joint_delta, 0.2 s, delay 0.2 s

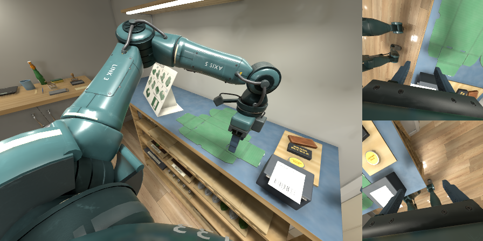R joints 127 42 -125 99 -65 79 62, 469 -229 151, 0 0 -100, -29 -96 0, 98. L joints 123 30 -115 106 -65 77 -24, 427 108 153, 2 0 -100, 100 0 2, 61. Torso joints 406. Base. Head 42 36. Camera 95 58 445, 60 54 -59, 67 -75 0

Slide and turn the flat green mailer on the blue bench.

R501501500502499499501500 L501500500501500500500500 B533565639
